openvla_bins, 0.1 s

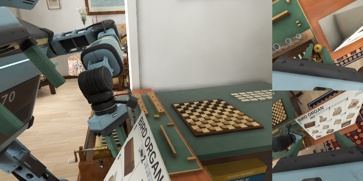R -139 9 247, 54 76 36, -4 46 -89, 110. L -46 170 506, 29 94 20, -52 33 -79, 31. Base. Camera 453, -5 -93 -36

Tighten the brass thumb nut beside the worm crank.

128 128 128 128 128 128 255 128 128 128 126 88 112 72 128 128 128
